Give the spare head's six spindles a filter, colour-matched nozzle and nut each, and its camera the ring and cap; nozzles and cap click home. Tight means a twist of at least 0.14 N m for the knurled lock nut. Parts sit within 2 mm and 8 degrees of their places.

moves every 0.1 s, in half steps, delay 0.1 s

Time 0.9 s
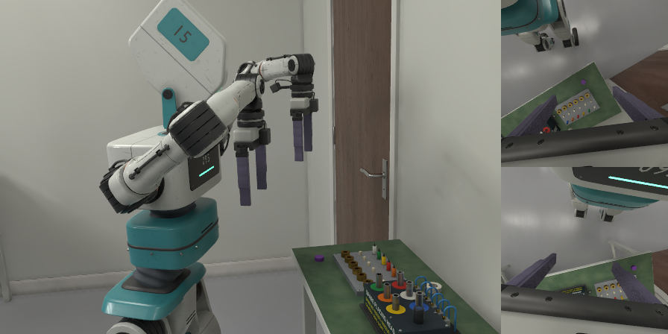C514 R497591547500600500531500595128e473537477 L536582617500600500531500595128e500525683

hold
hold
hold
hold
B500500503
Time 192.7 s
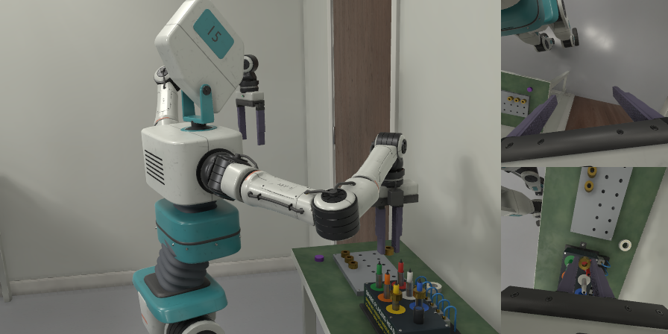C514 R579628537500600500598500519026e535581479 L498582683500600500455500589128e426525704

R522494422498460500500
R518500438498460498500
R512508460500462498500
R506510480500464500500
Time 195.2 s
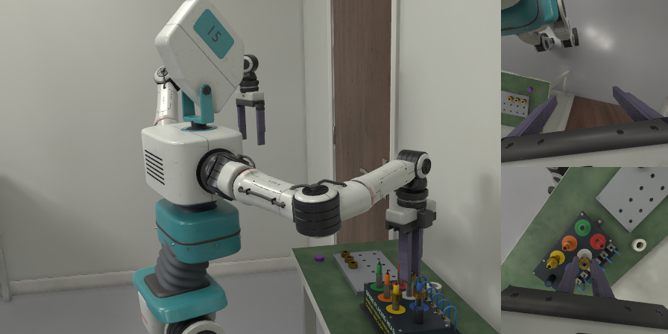C514 R585637517500600499579501562026e526577472 L498582683500600500455500589128e426525704

R500512500
R500512500
R500510500
R500506500
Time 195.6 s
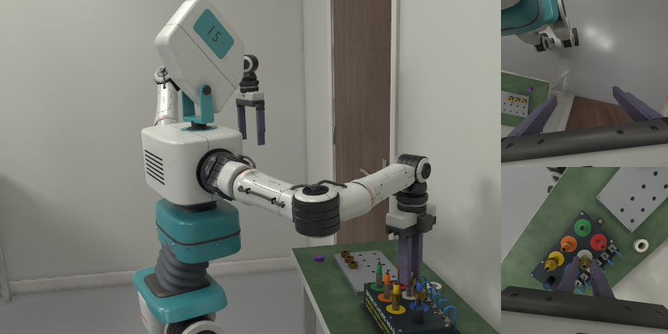C514 R585639517500600499579501562026e526578472 L498582683500600500455500589128e426525704

hold
hold
R500502500500544500500
R500502500500588500500
R500502500500606500500
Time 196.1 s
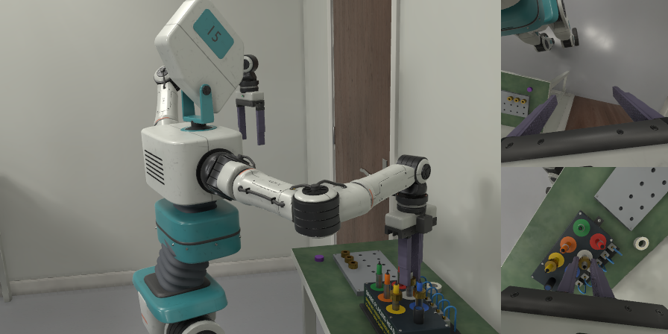C514 R585639517500600499586501551026e526578472 L498582683500600500455500589128e426525704

R500502500500608498500
R500502500500608498500
R500502500500606500500
R502502500500606500500
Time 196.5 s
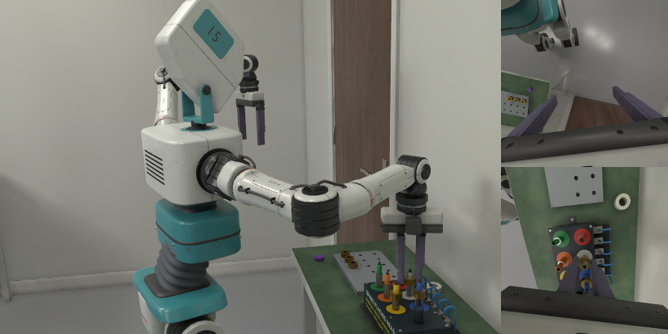C514 R585639517500600499597500474026e526577472 L498582683500600500455500589128e426525704

R502502500500608498500
R502502500500608498500
R502502500500606500500
R502502500500606500500
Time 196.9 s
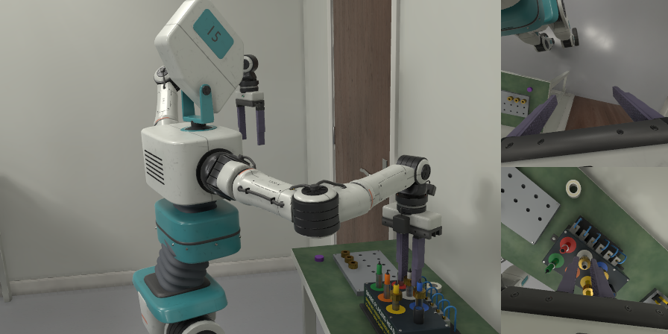C514 R585639517500600500549500413026e526578472 L498582683500600500455500589128e426525704

R502502500500608498500
R502502500500608498500
R502502500500606500500
R502502500500606500500
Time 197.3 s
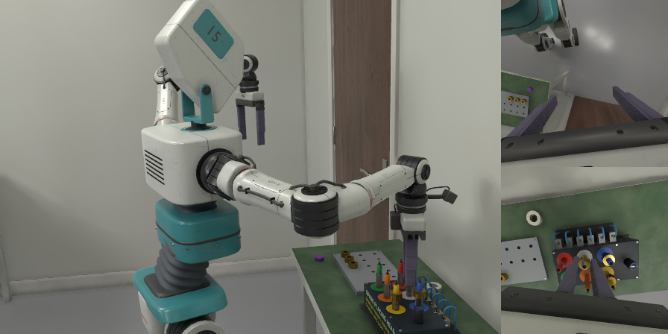C514 R585639517500600500471500404026e526577472 L498582683500600500455500589128e426525704

R502502498500608500500
R502502498498608500500
R502502498498606500500
R502502498500606500500
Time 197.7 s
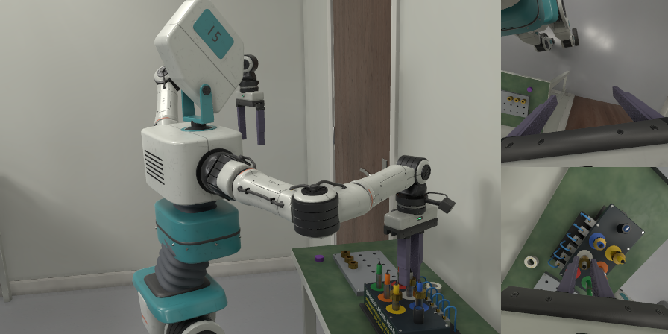C514 R585639517500600500411500454026e526578472 L498582683500600500455500589128e426525704

R502502498500608500500
R500502498500608500500
R500502498498600500510
R500502498498562500509
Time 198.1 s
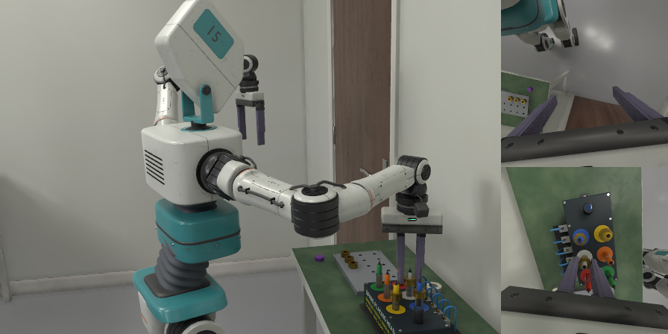C514 R585639517500600500405500532026e526578472 L498582683500600500455500589128e426525704

R500502498500522500500
hold
R500500500500492500500
R500500502500454500500
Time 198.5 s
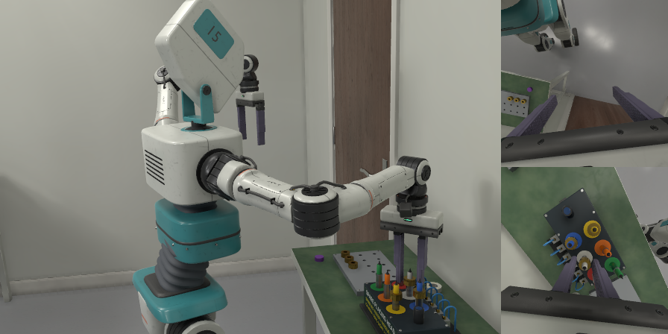C514 R585640517500600500418500557036e526578472 L498582683500600500455500589128e426525704

R500500502500412500500
R500500500500394500500
R500500500500390500500
R500500500500390500500
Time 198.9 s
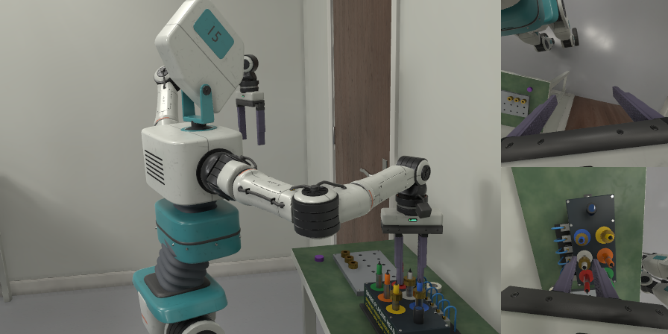C514 R585640517500600500400500506035e526578472 L498582683500600500455500589128e426525704

R500500500500390500500
R502500500500390500500
R502500500500390500500
R500500500500390500500
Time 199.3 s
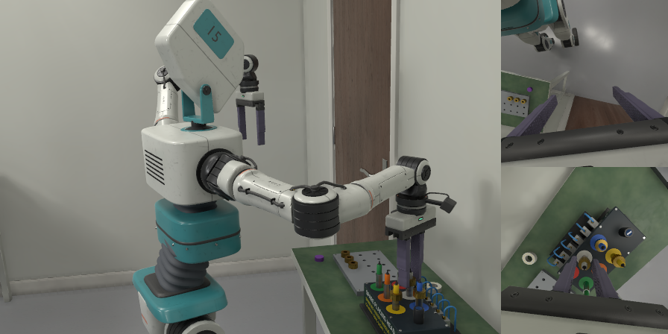C514 R585640517500600500428500431035e526578472 L498582683500600500455500589128e426525704

R498500500500390500500
R500500500500390500500
R500500500500390500500
R500500500500390500500
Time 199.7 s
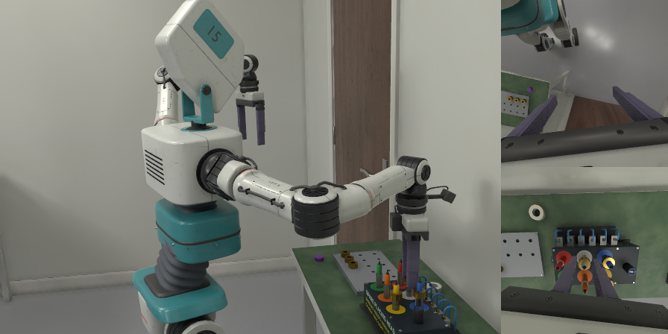C514 R585640517500600500502500400035e526578472 L498582683500600500455500589128e426525704

R500500500500388500500
R500500500500388500500
R500500500500390500500
R500500500500390502500e500494500 Le498500500
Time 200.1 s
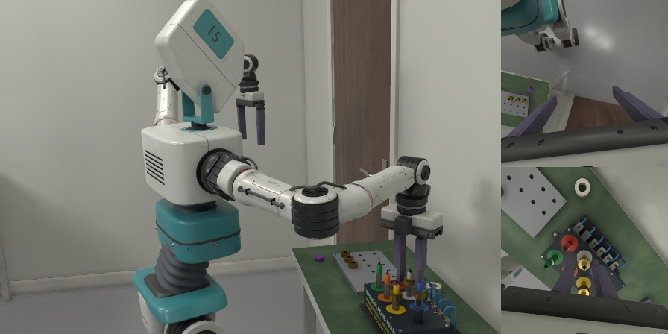C514 R585640517500600500575500434035e526578472 L498582683500600500455500589128e426525704

R500500500500390502500
R502498500500390500500
R500502500500390500500
R500500500500390500500
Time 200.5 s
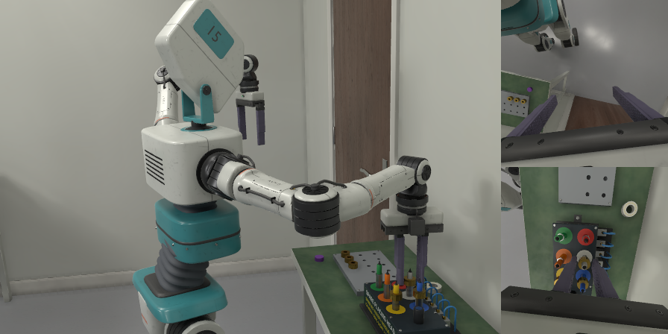C514 R585640517500600500599500511035e526577472 L498582683500600500455500589128e426525704

R500500500500390500500
R500500500500390500500
R500500500500390500500
R500500500500390502500
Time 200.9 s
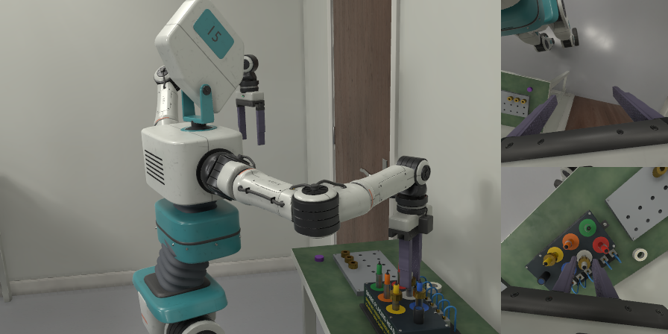C514 R585640517500600500560500580035e526577472 L498582683500600500455500589128e426525704

R500500500500390502500
R500500500500390500500
R500500500500396500500
R500500500500436500500
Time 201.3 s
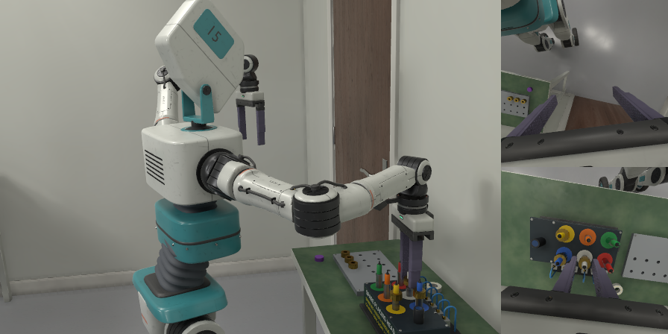C514 R585640517500600500481500598035e526578472 L498582683500600500455500589128e426525704

R500500500500478500500
hold
R500500500500500500482
hold
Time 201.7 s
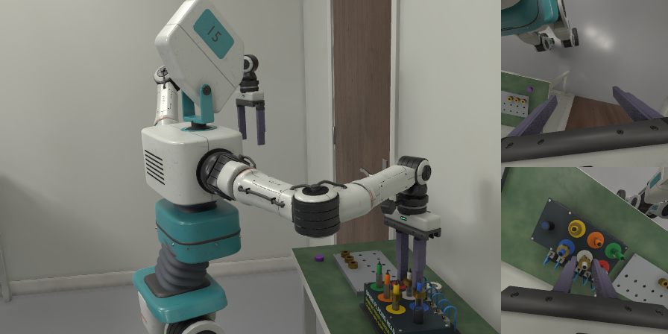C514 R585640517500600500454500589035e526578472 L498582683500600500455500589128e426525704

hold
hold
hold
hold
R500500498500546500500
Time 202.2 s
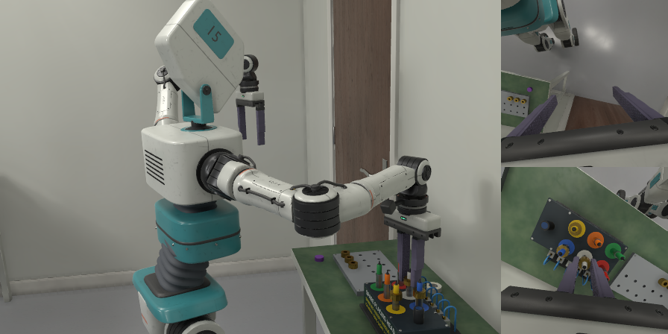C514 R585640517500600500454500589026e526578472 L498582683500600500455500589128e426525704

R500500498500592500500
R500500500498610500500
R500500500498610500500
R500500500500610500500
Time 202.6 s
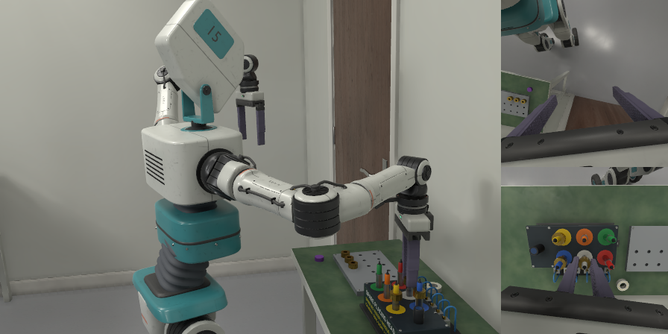C514 R585640517500600500517500599026e526578472 L498582683500600500455500589128e426525704

R500500500500610500500
R500500500498610500500
R500500500498610500500
R500500500500610500500
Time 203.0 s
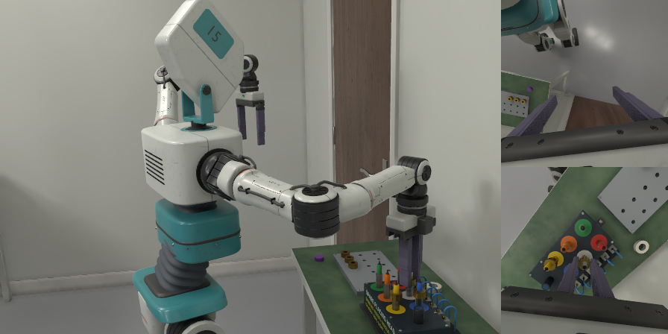C514 R585640517500600500584500555026e526578472 L498582683500600500455500589128e426525704

R500500500500612500500
R500500500500612500500
R500500500500610500500
R502500500498610500500
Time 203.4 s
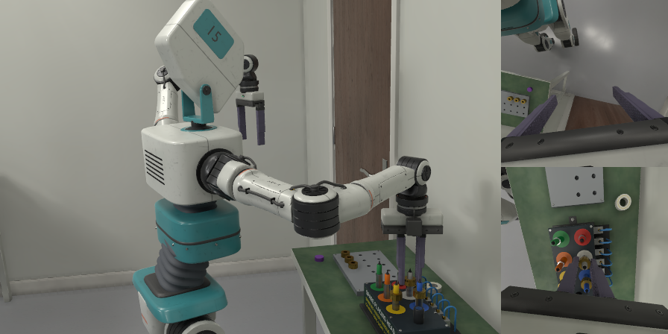C514 R585640517500600500597500475026e526578472 L498582683500600500455500589128e426525704

R502500500498610500500
R502500500500610498500
R502500500500610498500
R502500500500612500500
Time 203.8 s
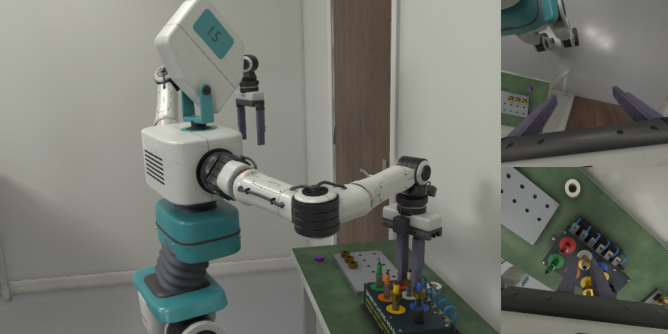C514 R585640517500600500548500412026e526578472 L498582683500600500455500589128e426525704

R502500500500612500500
R502500500498610498500
R502500500498610498500
R502500500500610500500
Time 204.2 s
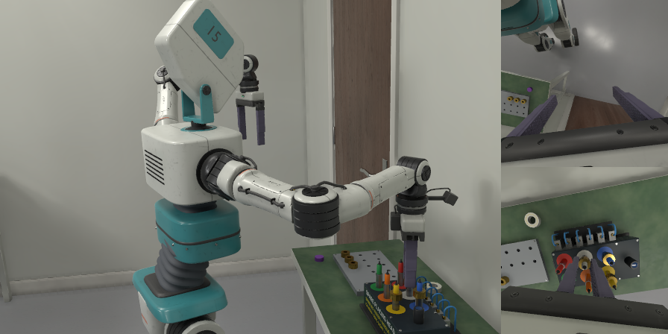C514 R585640517500600500467500406026e526578472 L498582683500600500455500589128e426525704

R502500498500610500500
R502500498498612500500
R502500498498612500500
R502500498498610500500
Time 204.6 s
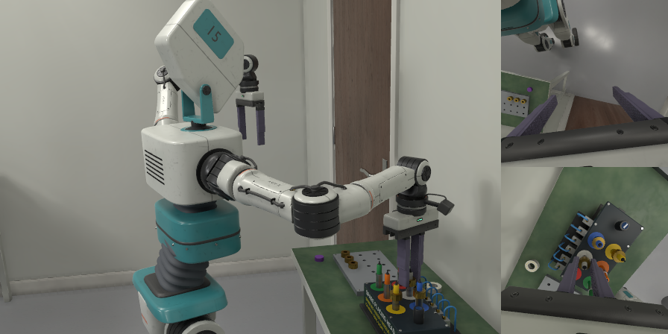C514 R585640517500600500408500461026e526578472 L498582683500600500455500589128e426525704

R502500498498610500500
R500500498498610500500
R500500498500604500510
R500500498500566500509
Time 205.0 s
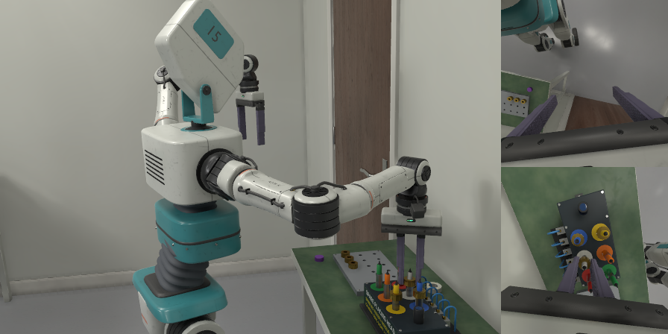C514 R585640517500600500408500540026e526578472 L498582683500600500455500589128e426525704

hold
hold
R500500502500492500500
R500500502500454500500
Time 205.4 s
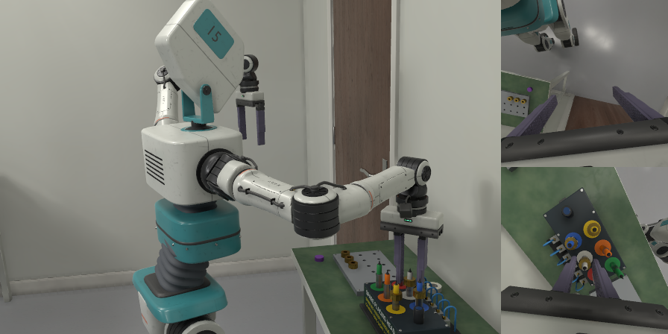C514 R585640517500600500418500557035e526578472 L498582683500600500455500589128e426525704

R500500500500412500500
R500500500500394500500
R500500500500390500500
R500500500500390500500e502494498
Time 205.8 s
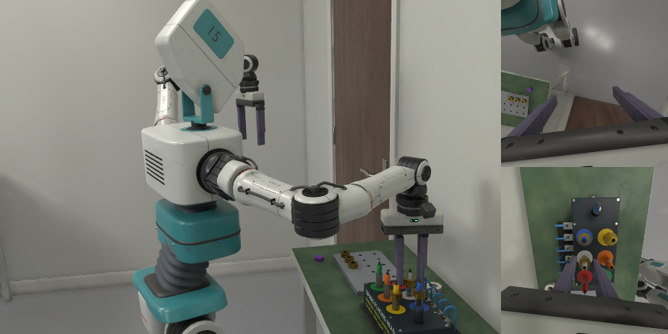C514 R585640517500600500400500497035e526578472 L498582683500600500455500589128e426525704

R500500500500390500500
R500500500500390500500
R500502500500390500500
R500500500500390500500
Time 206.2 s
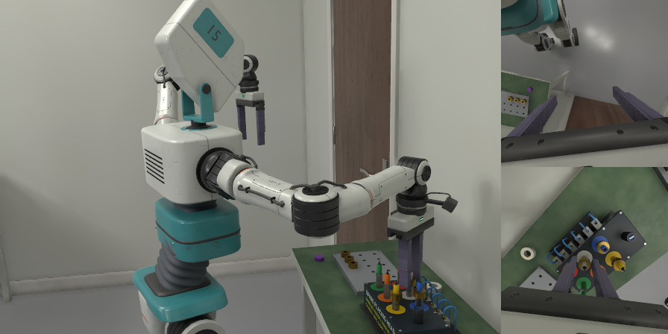C514 R585640517500600500435500424035e526578472 L498582683500600500455500589128e426525704

R500500500500390500500
R500500500500388500500
R500500500500388500500
R500500500500390500500
